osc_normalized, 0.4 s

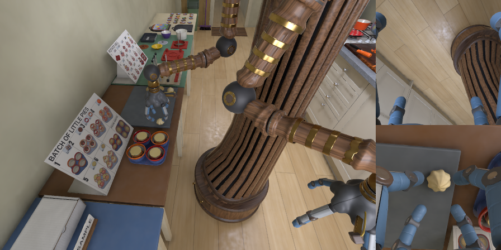R 472 -218 75, 0 0 -100, 91 41 0, 70, tips 0 -44 179, 45 0 179, 0 45 179, -45 0 179. L 110 589 223, 0 0 -100, 97 -25 0, 195, tips 0 110 179, 110 0 179, 0 -110 179, -110 0 179. Base. Camera 580 623 841, -23 -66 -72, -94 34 -1

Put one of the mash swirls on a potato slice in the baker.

[-0.003, 0.013, -0.186, 0.000, 0.000, 0.000, 0.29, 0.000, 0.000, 0.000, 0.000, 0.000, 0.000, 0.000, 0.000, 0.000, 0.000, 0.000, 0.000, 0.000, 0.000, 0.000, 0.000, 0.000, 0.000, -1.00, 0.000, 0.000, 0.000, 0.000, 0.000, 0.000, 0.000, 0.000, 0.000, 0.000, 0.000, 0.000, 0.000, 0.000, 0.000]
